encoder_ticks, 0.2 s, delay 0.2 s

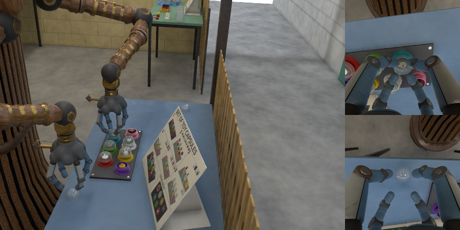R joints 96 84 -133 141 50 -70 10, 309 -391 82, 0 0 -100, 71 71 0, 70, tips 0 -45 179, 45 0 179, 0 45 179, -45 0 179. L joints 23 78 -121 125 61 -73 57, 399 -1 72, 0 0 -100, -60 80 0, 36, tips 0 28 179, 29 0 179, 0 -28 179, -29 0 179. Torso joints 480. Base. Camera 668 -1421 950, 0 87 -49, 100 2 5
3139,2999,532,3655,2622,1248,2163,70,0,-45,179,45,0,179,0,45,179,-45,0,179,2309,2938,673,3470,2747,1216,2694,36,0,28,179,29,0,179,0,-28,179,-29,0,179,480,0,0,2048

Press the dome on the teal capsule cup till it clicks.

3137,3000,534,3654,2624,1248,2163,70,0,-44,179,44,0,179,0,45,179,-44,0,179,2304,2928,658,3454,2735,1228,2693,19,0,28,178,27,0,179,0,-25,179,-26,0,179,479,0,0,2048
